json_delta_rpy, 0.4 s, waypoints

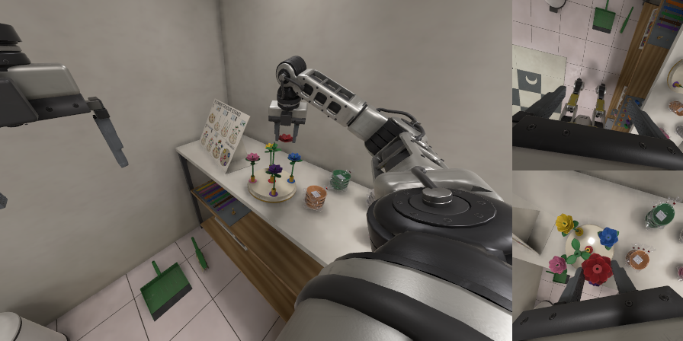R 419 -525 256, 12 -21 -97, -87 -50 0, 47. L 403 -14 371, 0 0 -100, 0 -100 0, 110. Base. Head -45 35. Camera 102 -62 502, 58 -58 -57, -71 -71 0

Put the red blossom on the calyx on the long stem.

{"right": {"position": {"x": 44.5, "y": -4.7, "z": -5.8}, "rotation": {"roll": 0.0, "pitch": 0.1, "yaw": 0.0}, "grip": 0.34}, "left": {"position": {"x": 0.6, "y": 0.0, "z": -0.3}}}
